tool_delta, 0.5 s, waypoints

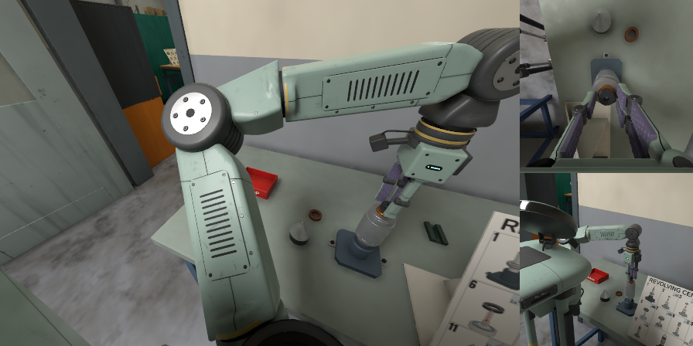R 272 272 242, 0 100 0, 41 0 91, 33. Base. Camera 480, 0 62 78, 100 0 0

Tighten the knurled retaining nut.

R500500500500500524480
